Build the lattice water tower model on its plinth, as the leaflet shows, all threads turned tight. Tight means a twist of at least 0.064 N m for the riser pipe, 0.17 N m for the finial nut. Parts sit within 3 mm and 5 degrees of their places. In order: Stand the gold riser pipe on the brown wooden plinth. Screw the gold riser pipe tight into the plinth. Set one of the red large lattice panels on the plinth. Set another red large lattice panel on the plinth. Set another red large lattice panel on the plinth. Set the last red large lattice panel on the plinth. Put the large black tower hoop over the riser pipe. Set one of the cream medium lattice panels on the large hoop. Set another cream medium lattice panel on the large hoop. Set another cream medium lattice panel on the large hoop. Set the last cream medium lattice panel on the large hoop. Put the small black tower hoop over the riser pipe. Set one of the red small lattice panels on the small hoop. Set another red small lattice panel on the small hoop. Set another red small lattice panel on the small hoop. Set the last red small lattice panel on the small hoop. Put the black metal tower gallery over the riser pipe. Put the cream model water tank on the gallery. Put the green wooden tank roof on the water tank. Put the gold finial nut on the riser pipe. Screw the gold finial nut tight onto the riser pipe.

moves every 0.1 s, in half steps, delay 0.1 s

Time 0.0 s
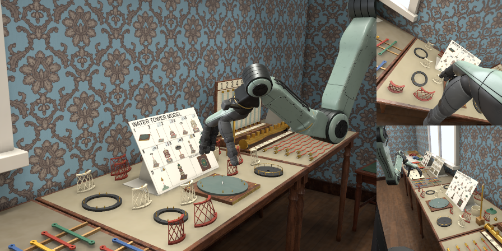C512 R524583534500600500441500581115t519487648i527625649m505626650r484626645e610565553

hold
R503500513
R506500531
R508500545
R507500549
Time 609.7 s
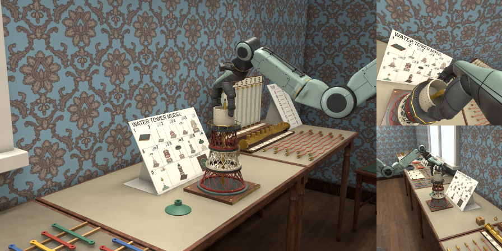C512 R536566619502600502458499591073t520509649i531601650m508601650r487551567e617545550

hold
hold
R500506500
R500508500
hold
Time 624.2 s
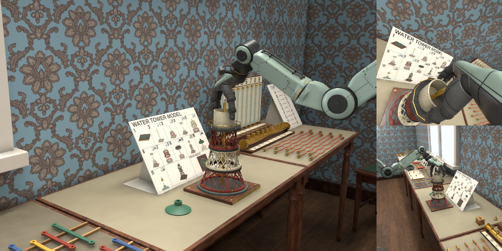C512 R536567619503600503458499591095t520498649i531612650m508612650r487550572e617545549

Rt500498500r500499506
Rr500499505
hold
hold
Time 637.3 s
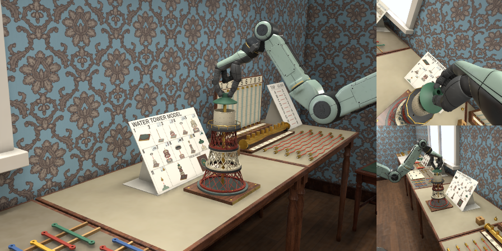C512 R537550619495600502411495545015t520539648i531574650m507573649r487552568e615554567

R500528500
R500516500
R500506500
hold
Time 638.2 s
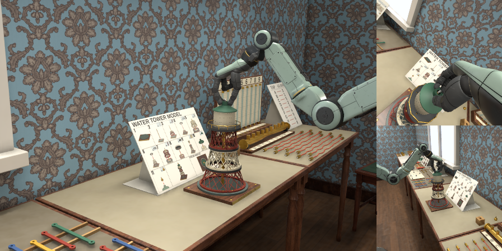C512 R537556619495600502411495545017t519537648i531574650m507574649r487552568e617557565

Rt500499500i500501500m500501500
Ri500501500m500501500
Rt500495500i500505500m500505500r500500501
Rt500492500i499510500m500510500r500498505
Rt501490500i500511500m501511500r500499506
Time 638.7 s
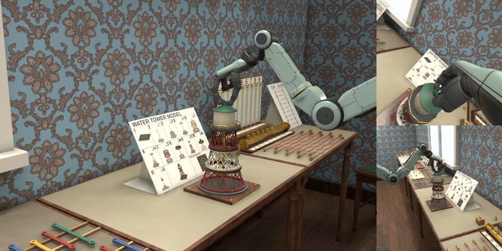C512 R537556619495600502411495545020t519536648i531576650m507576650r487552568e617557565

Ri500506500m501507500r500499506
Ri500502500r500499506
Rr500498505
Rr500498504
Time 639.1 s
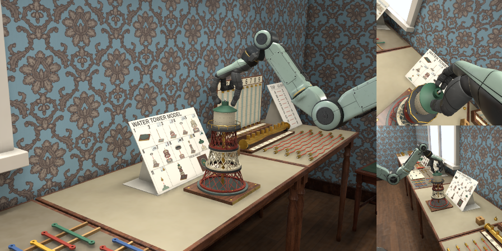C512 R537556619495600502411495545041t520526648i531586650m508587650r487550575e617557565

hold
hold
R500488500
R501476498
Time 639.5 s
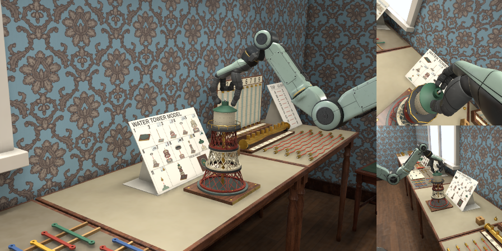C512 R537556619495600502411495545042t520526648i531586650m508587650r487548579e617557565

R501468498
R500468500
R500480500
R500494500
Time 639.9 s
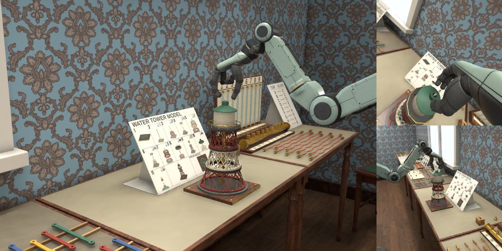C512 R537549618495600502411495545042t520526648i531586650m508587650r487548579e615554567

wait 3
Rt500496501i499506502m499495498
Rt499484503i496519503m498480485
Rt500472501i494526501m499467461
Rt500468498i491529497m500474451
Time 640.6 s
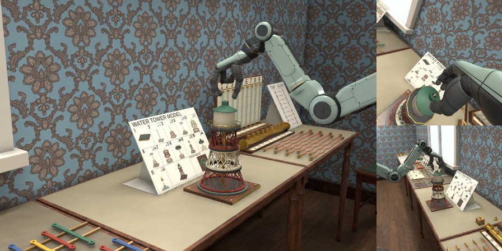C512 R537549618495600502411495545048t519520650i529595652m507579645r487548579e615553567

Rt501477497i493520496m502488460
Rm501497483
Rm501499493
Rm500500496
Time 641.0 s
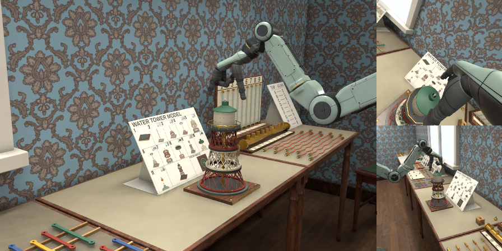C512 R537549618495600502411495545081t520488648i520624649m508552593r487548579e615553567

R502500501t500505501i500498500
R509500515t499509501i499495501
R521504532t499511501i499493501
R534510548500498500500t500511500i500491501
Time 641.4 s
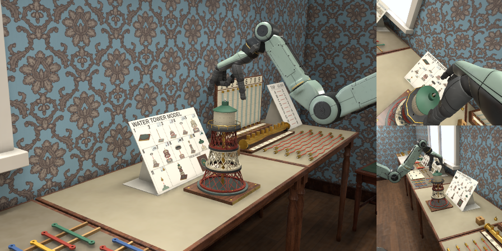C512 R538549620495600502411495545075t520492649i520622649m508552589r487548579e615553568

R545516559504498498500t500511500i500490501
R555526565505498497500t500510500i500490500
R563534566507498495500t500510500i500490500
R567540564508498496500t500511500i500490500
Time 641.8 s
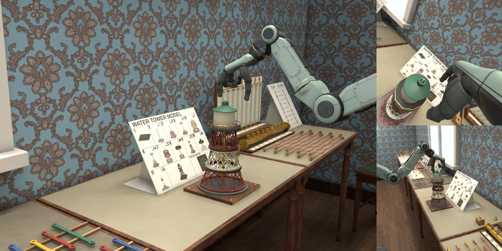C512 R547553632497600504410495543055t519506649i520610650m508552589r487548579e622554573

R566542561508498496500t500510500i500490500
R567546557508498496500t500509500i500489500
R569548555508498496500t500509500i500489500
R571552552507498495500t500509500i500489500
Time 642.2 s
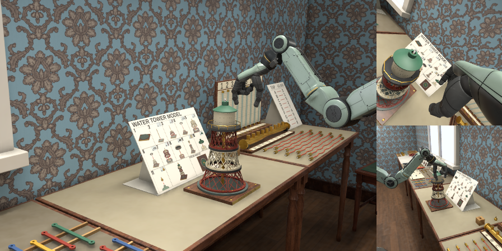C512 R563562646499600510409496541037t519519649i520596650m508552589r487548579e631559577

R572552548507498495500t500500499i500497500
R572552545507498495500t501505499i501493499m500500498r500500498
R573550546505498497500t500501500i500497500m500500501r500500501
R575552545504498498500t500503501m500500501r500500501
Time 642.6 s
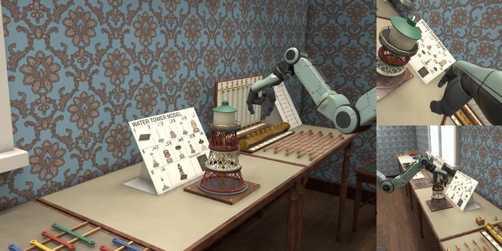C512 R579574657503599515408497539026t520524648i520587650m508552589r487548579e641564578

R576550543t500501500i500498500m500500501r500500501
R571546539t500506499i500493499m500500497r500501498
R564540536t500501500i499500500m500501500r500501500
R553532527m500500501r500500501
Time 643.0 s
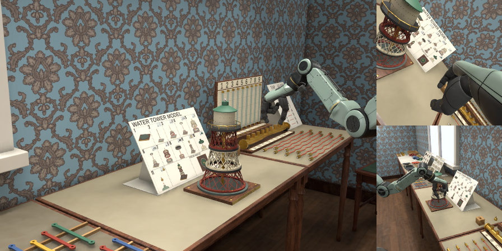C512 R595585667503599516408497538020t520528648i520583650m508552589r487548579e651568579

R539520519
R521510509t500499500i500501500
R506502502501500498500
R498500499
